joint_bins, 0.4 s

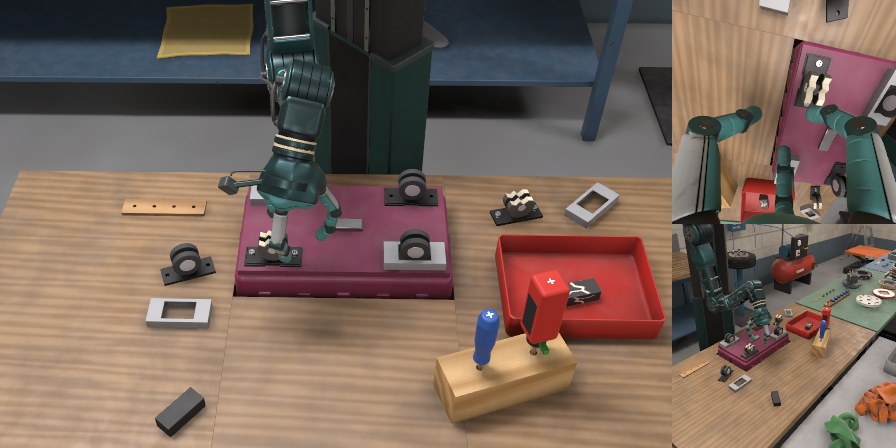R joints -56 6 123 -18 -93 -157, 310 278 148, 0 0 -100, -90 -45 0, 60, tips 0 -38 153, 33 19 152, -33 19 153. Torso joints 803. Base. Camera 870 984 1096, -47 -52 -72, -73 68 -1

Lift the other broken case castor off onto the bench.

128 128 127 128 128 128 104 128 128 128 128 128 128 128 128 128 128 104 130 96
